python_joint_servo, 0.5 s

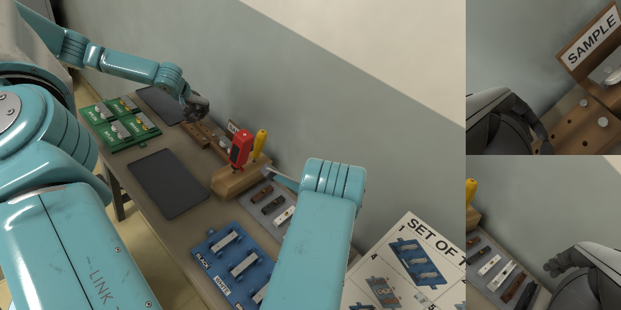R joints 118 101 -114 124 69 -57 29, 405 -441 263, 0 0 -100, 100 0 0, 96, tips 15 -12 123, 21 106 124, 4 106 125. L joints 49 20 -64 84 14 -69 59, 553 95 55, 1 0 -100, -100 0 -1, 1, tips 18 -33 106, 19 -54 108, 6 -43 71. Torso joints 338. Base. Camera 42 -502 706, 56 44 -71, 73 -66 17
right.servo_j([2.065, 1.755, -1.981, 2.157, 1.206, -1.003, 0.498])
right.gripper.move(0.096)
right.move_thumb(0.015, -0.012, 0.123)
right.move_index(0.021, 0.106, 0.124)
right.move_middle(0.004, 0.106, 0.125)
left.servo_j([0.848, 0.353, -1.119, 1.465, 0.253, -1.197, 1.038])
left.gripper.move(0.001)
left.move_thumb(0.018, -0.033, 0.106)
left.move_index(0.019, -0.054, 0.108)
left.move_middle(0.006, -0.043, 0.071)
torso.move(0.338)
base.move(0.000, 0.000, 0.000)

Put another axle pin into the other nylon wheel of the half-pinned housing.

right.servo_j([2.065, 1.754, -1.981, 2.157, 1.204, -1.003, 0.499])
left.servo_j([0.631, 0.790, -1.078, 1.945, 0.248, -1.187, 1.123])
left.gripper.move(0.000)
left.move_index(0.019, -0.053, 0.107)
